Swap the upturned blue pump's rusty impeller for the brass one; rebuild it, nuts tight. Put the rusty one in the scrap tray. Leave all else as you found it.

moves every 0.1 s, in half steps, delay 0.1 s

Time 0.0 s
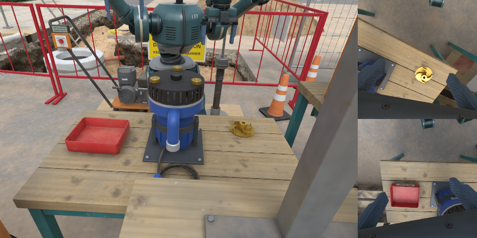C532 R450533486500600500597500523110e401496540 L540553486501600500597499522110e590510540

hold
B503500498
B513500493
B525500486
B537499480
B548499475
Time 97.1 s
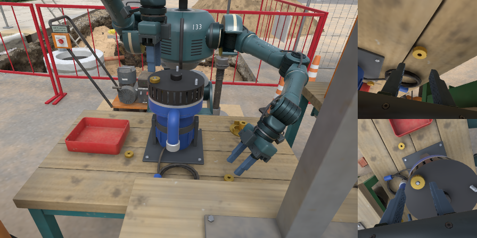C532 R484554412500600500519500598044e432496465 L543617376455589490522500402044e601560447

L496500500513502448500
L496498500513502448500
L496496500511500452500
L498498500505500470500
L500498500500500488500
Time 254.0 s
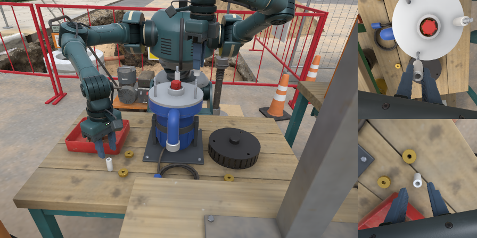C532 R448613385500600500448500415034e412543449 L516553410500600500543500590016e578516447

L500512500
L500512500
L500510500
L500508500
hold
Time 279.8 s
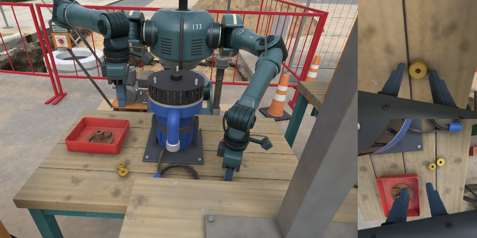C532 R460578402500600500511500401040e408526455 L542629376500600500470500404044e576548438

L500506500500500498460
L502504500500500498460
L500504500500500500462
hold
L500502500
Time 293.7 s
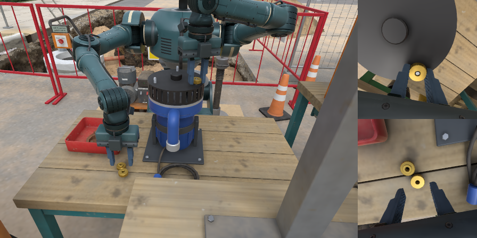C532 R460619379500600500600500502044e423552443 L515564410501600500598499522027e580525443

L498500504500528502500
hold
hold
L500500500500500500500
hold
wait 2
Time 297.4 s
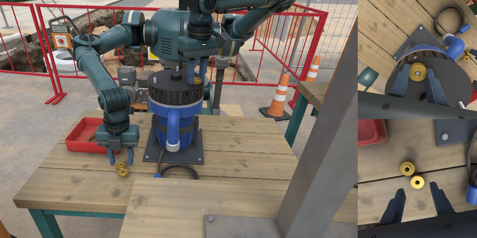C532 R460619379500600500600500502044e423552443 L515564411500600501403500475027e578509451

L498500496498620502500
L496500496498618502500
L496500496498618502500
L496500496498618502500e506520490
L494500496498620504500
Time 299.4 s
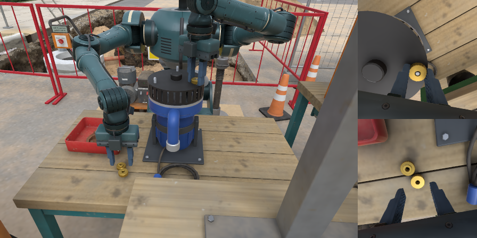C532 R460619379500600500600500502044e423552443 L515564410501600500565499424027e580529442

hold
hold
L500500500500500500500
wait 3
R500512500 L500500500502450502511
R500528500 L500500500502402502500
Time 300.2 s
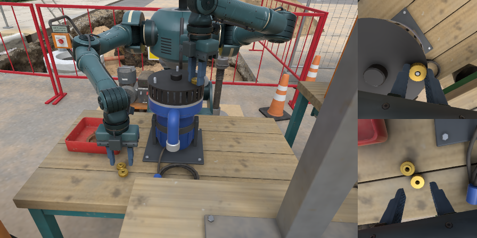C532 R460619379500600500600500502044e423552443 L515564410500600500566499425027e580529442

R500542500 L500500500502382500500
R500544500 L500500502502382500500
R500534498 L500500502502380500500e502480508
R500520500 L500500500500382500500
R500510500 L500498500500382500500
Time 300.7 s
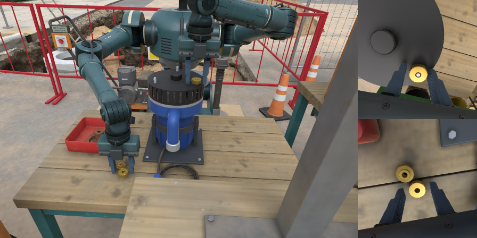C532 R460628379500600500600500502044e425557443 L515564410500600500599500513038e580526443

R500506500498500500460 L498500500502382500500
R500504500500500500460 L500500500502382500500
R500504500500500500460 L500500500502382500500e500476510
R500502500 L500500500500382500500
L500500500500380500500
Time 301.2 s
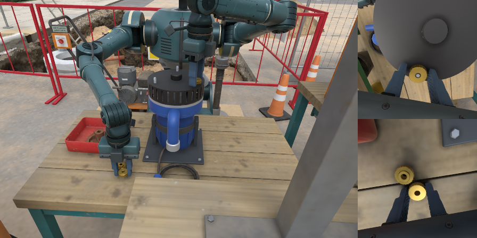C532 R460630379500600500600500502029e425558443 L515564410500600500523500597038e580520446

L500500502502382500500
L500500500502382500500
R500496500 L498500500502384500500e496476512
R500490500 L500500500500382500500
R500476500 L500498500500380500500
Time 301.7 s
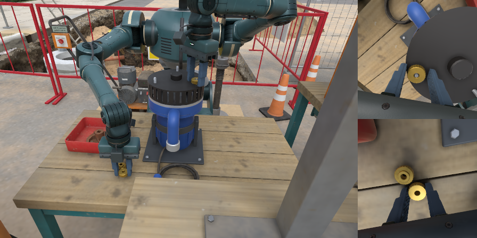C532 R460630379500600500600500502029e425558443 L515564410500600500432499573038e580516448

R500466500 L500500502502384500500
R500462500 L500500500502384500500
R500466500 L500500500500382500500e490470516
R500480500 L500500500500382500500
L500500502502382500500
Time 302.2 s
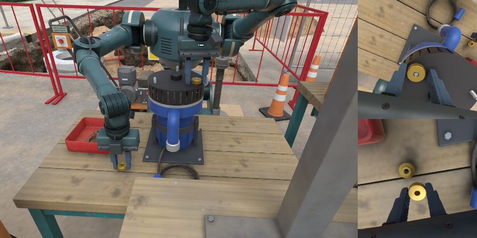C532 R460622379500600500600500502029e423553443 L515564410500600500404500472038e578509451

L500500500502382500500
L500500500502382500500e481470519
L498500502502380500500
L500498502500398500462
L500500500500482500500
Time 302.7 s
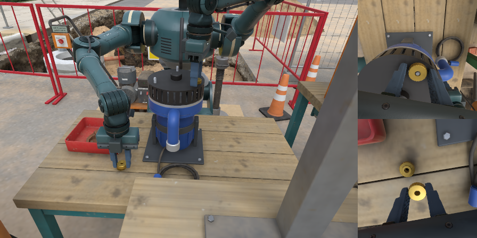C532 R460621379500600500600500502029e423553443 L514564411499600500483500402038e574501456

L500500498500570500500
L500500500500612500500
L500500500498622500500
L500500500498624500500
L500500498498622500500
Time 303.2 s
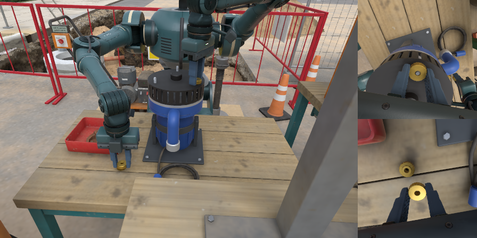C532 R460621379500600500600500502029e423553443 L515564411500600500430500429027e577507452

L498500498498622500500e508524486
L498500496498620502500
L496500496498620502500
L496500496498620502500
L496500496498622502500e506522488
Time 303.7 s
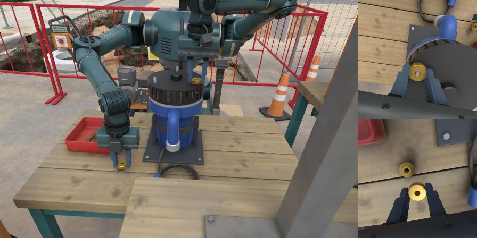C532 R460621379500600500600500502029e423553443 L515564411501600501402500522027e579512449

L494500496498622502500
L494500496498622504500
L492500498498620504500
L492500498498620504500e504520492
L492502498498622504500e502518492
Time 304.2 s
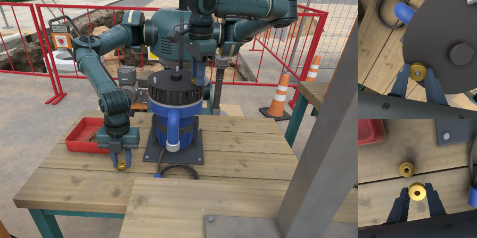C532 R460621379500600500600500502029e423553443 L516564410501600500488500599027e580519446

L492502500500622504500e502520492
L492502500500622504500
L492500502500624504500
L492500502500622504500
L494500502500622502500
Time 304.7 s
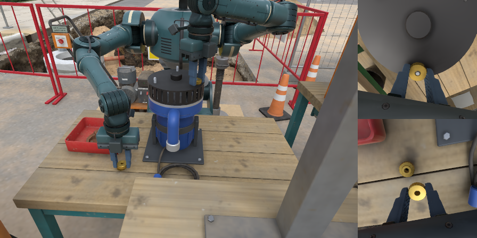C532 R460621379500600500600500502029e423553443 L515564410501600500578499563027e580524444

L494500502500614502500
L496500502500572502500
L496500504500528502500
hold
hold
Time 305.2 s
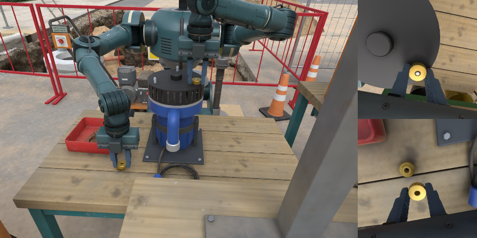C532 R460621379500600500600500502029e423553443 L515564410501600500600499491027e580527442

L500500500500500500500
hold
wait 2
L498500502500450502511
L498500502502400502500
L498500502502382502500
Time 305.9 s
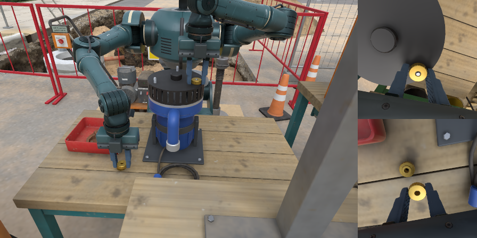C532 R460621379500600500600500502029e423553443 L515564410500600500599500515036e580527443

L498500500500380500500
L500500500500378500500e500478508
L500500500502380500500
L500500502502380500500
L500500500500378500500
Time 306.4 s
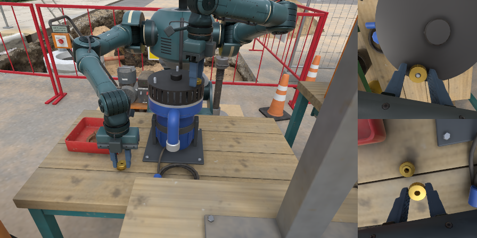C532 R460621379500600500600500502029e423553443 L515564410500600500530500596038e580523444

L500500500500380500500e500476510
L500500500502380500500
L500500502502380500500
L500500500500378500500
L500500500500378500500e496474514
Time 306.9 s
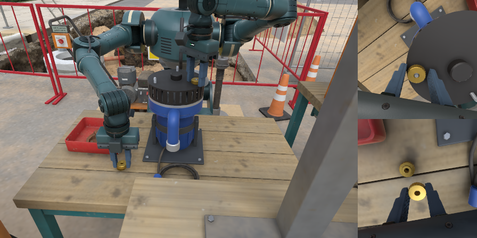C532 R460621379500600500600500502029e423553443 L515564410500600500426500568038e580518446

L500498502502382500500
L500498502502380500500
L500500500500378500500
L500500500500382500500
L498500500502380500500e488470516
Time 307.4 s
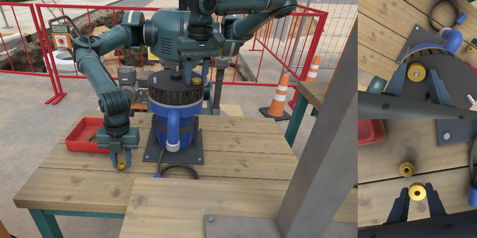C532 R460621379500600500600500502029e423553443 L515564410500600500407500463038e579511450

L500500500502378500500
L500500502502380500500
L500500502502382500500
L500500500500396500462
L500500500500476500500
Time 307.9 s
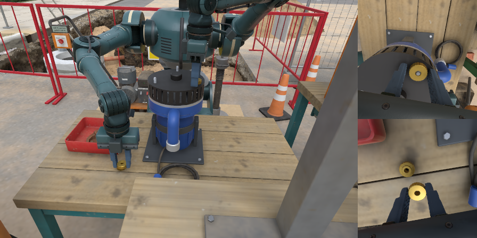C532 R460621379500600500600500502029e423553443 L515564411500600500491500400037e576504454

L500500500500564500500
L500500502500606500500
L500500500500614500500e510522486
L500500500498614500500
L500500498498612500500
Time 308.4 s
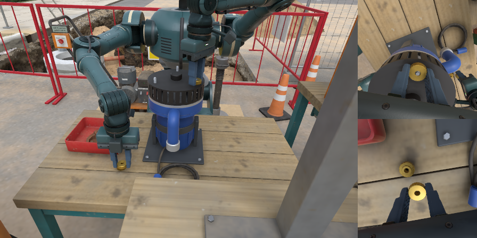C532 R460621379500600500600500502029e423553443 L515564411500600500433500425027e577507452

L500500498498612500500
L498500496498614500500
L498500496498614502500
L496500496498612502500
L496500496496614502500e504518492
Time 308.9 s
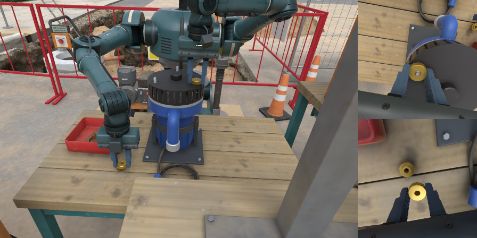C532 R460621379500600500600500502029e423553443 L515564411501600501402500520027e579514448

L494500496498614502500
L494500496498612502500
L494500496498612504500
L492500496498614504500
L492500498498612504500e502516492
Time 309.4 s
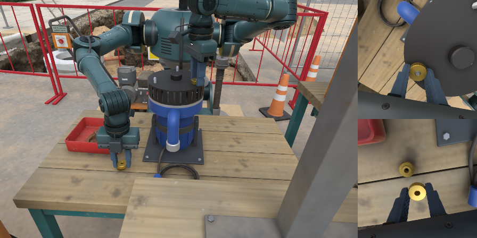C532 R460621379500600500600500502029e423553443 L516564411501600501480500598027e580521445

L492500498498612504500e502514494
L492500498500614504500e500516494
R500500500 L492500500500612504500
L492500500500614504500
L492500500500614504500
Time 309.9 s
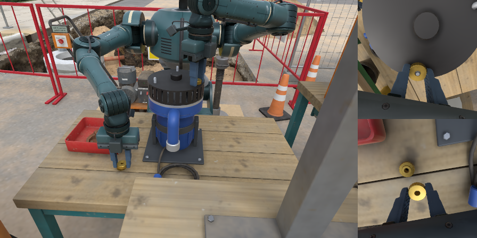C532 R460621379500600500600500502029e423553443 L516565410501600500567499574027e580524444

L494500502500614504500
L494500502500612504500
L496500502500610502500
L496500502500592502500e502508498
L498500502500564502500
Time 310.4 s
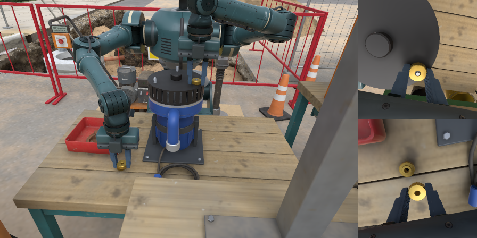C532 R460621379500600500600500502029e423553443 L515565410501600500597499475027e580529442

L498500502500536502500
hold
hold
L498500502500546502500
L500500502500582502500
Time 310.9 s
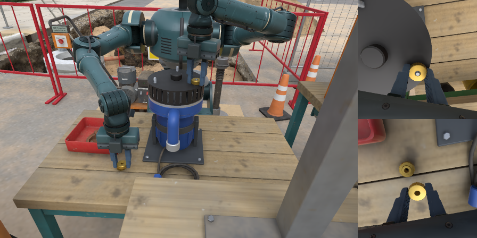C532 R460621379500600500600500502029e423553443 L515565410501600500591499458027e580529442

L500500500500562502500
L500500500
L500500500500508500500
hold
hold
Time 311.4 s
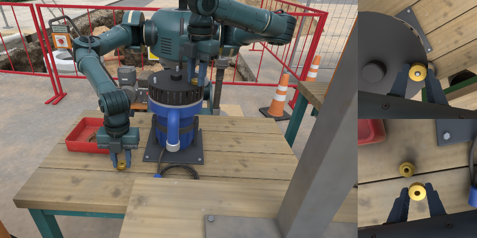C532 R460621379500600500600500502029e423553443 L515565410500600500571500430028e580531441

R500482500500496500500 L500500500500504500516
R502460502500490500500 L500498500
R506426506500482500500
R510400512502476500500 L500498500500500500500
R513380518502472500500
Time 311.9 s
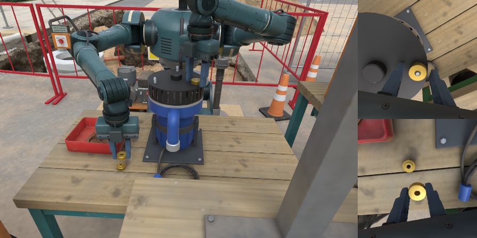C532 R461610380500600500599500512029e422549444 L515564410500600500570500428044e580531441

R517376525500470500500 L500498500500498500500
R523376529500468500500 L500484500500490500500
R527378535502468500500 L504466502500480500500e498474508
R533380543502468500500 L524448511500460500500e517450523
R535386547500470500500 L549442521500440500500e543436539
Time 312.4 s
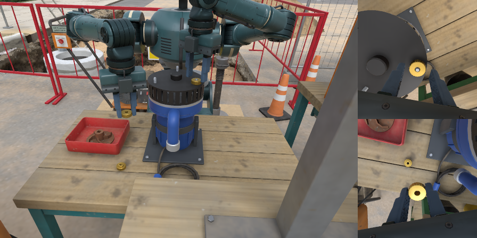C532 R468573389500600500590500543029e421530447 L517558411500600500581500441044e581525444

R533398545500472500500 L583460534500430500500e577450550
R529416541502476500500 L609484545502428500500e602480557
R527448535502482500500 L619496549502426500500e608500563
R527476535500486500500 L619498551502426500500e602508569
R537492549500484500500 L619498551502428498500e598514575
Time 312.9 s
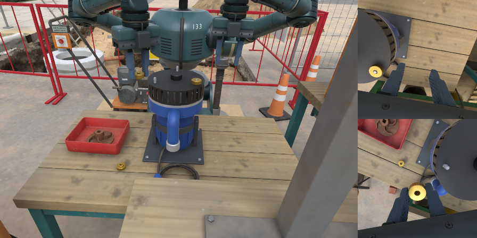C532 R475555399500600500580500559029e424522449 L541552421499600500600501498044e601519456

R546500563500482500500 L619496551502430498500e590520579
R538512555500482500500 L617496549500430500500e580526580
R523518533502488500500 L605498545500436500500
R510516512502494500500 L579498532502452498500
L549498519502470498500
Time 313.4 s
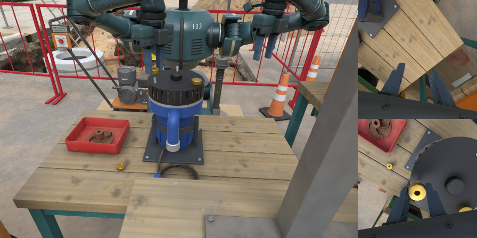C532 R484557412499600500571500570029e423521450 L572551434499600500580501559044e626526479

L524500509
R498500500
hold
L500500500500500500500
L500500500
hold
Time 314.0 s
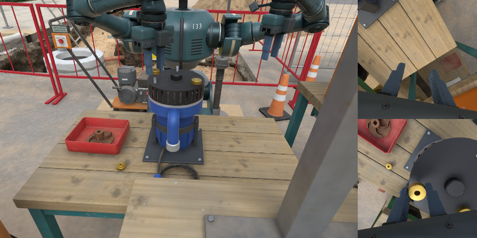C532 R483557412499600500571500570029e422521450 L575551436500600500577500564044e627527481

R500504500
R502508500
R502510500
R500510500
R500510500
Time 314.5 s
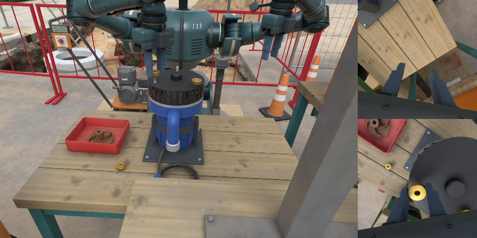C532 R484559412499600500571500570029e422522450 L575551436499600500577500564044e627527481

R500510500
R500508500
R500508500500500498500
R500510500
R500510500
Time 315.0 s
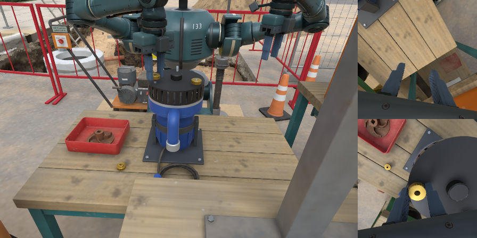C532 R484561412500600500571500570029e421523449 L575551436500600500577500564044e627527481

hold
hold
hold
hold
R500502500500548500500e502486506
R500504500500598500500
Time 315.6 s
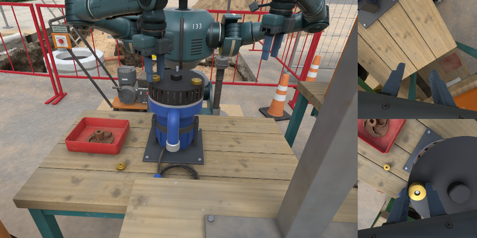C532 R484563412500600500574500567029e421524449 L575551436500600500577500564044e627527481

R500504500500618500500
R502504500500620500500
R502504500498620500500e502478510
R502504500498620500500
R502504500500618500500
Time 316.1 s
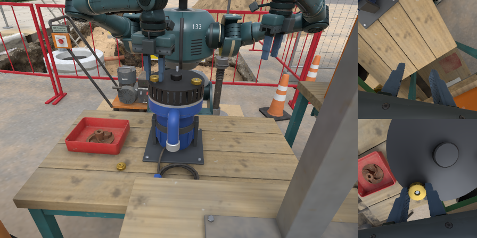C532 R484563412500600500589500455029e421518452 L575551436500600500577500564044e627527481

R502504500500620500500e506478510
R502502500500620500500
R502502500500620500500
R502502500498620500500e508474512
R502502500498620500500
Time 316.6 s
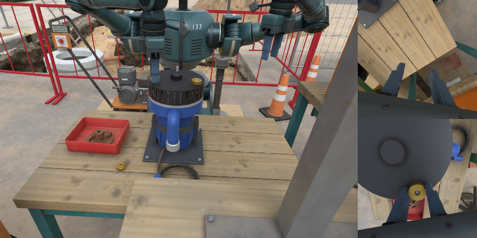C532 R484563412500600500499500400029e423512455 L575551436500600500577500564044e627527481

R502502500498618500500
R502502500498618500500e512474514
R502502500498618500500
R502502500498620500500
R502502500498620500500e517470519
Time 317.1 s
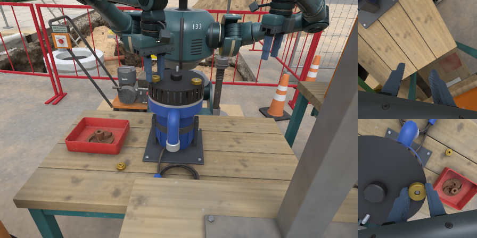C532 R484563412500600500410500456028e426505459 L575551436500600500577500564044e627527481

R500502500498620500500
R500502500500620500500
R500502500500618500500
R500502500500620500500
R500502500500620500500e518482513
